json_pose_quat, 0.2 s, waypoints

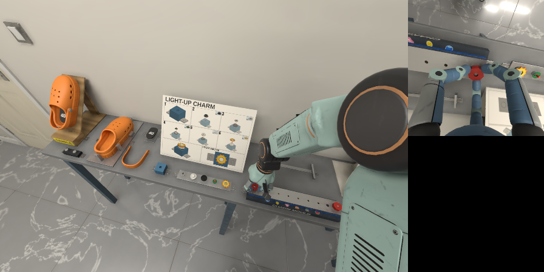R 396 106 61, -1 0 -100, 32 95 0, 25, tips 0 -20 145, 18 9 146, -17 12 146. Base. Camera 47 231 730, 63 17 -76, 26 -97 0
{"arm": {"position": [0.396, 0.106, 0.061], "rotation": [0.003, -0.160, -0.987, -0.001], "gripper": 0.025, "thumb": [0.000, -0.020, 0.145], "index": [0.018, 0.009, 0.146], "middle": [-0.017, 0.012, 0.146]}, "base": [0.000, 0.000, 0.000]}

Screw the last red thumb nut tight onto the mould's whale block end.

{"arm": {"position": [0.397, 0.105, 0.062], "rotation": [0.003, -0.410, -0.912, -0.002], "gripper": 0.010, "thumb": [0.000, -0.008, 0.140], "index": [0.000, 0.002, 0.136], "middle": [-0.001, -0.001, 0.136]}}
